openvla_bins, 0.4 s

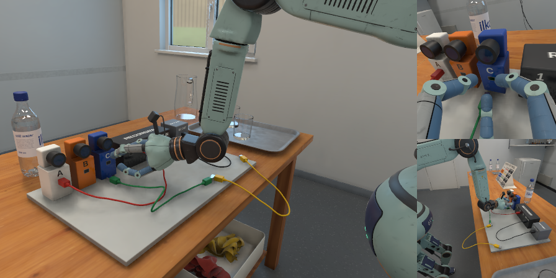R -230 49 722, -96 15 24, 28 35 89, 29, tips 0 -22 146, 19 12 147, -19 11 147. Base. Camera 389, 5 -94 -34

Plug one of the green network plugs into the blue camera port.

133 128 121 177 130 94 53 128 128 128 128 128 128 128 128 128 128 128 128
